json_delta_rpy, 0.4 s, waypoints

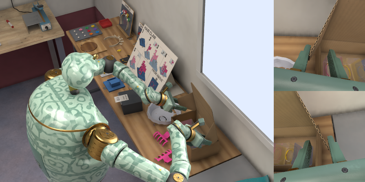R 553 -287 146, 73 -4 -68, -3 -100 3, 36. L 608 -33 141, 80 -26 -55, -33 -94 -4, 38. Base. Camera -261 -1221 1479, 35 68 -64, 85 -51 -8

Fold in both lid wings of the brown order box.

{"right": {"position": {"x": 1.1, "y": 23.6, "z": -1.2}, "rotation": {"roll": 3.2, "pitch": -0.1, "yaw": -13.9}, "grip": 0.25}, "left": {"position": {"x": -7.4, "y": -21.0, "z": -0.5}, "rotation": {"roll": -2.4, "pitch": 0.7, "yaw": 12.8}, "grip": 0.27}}
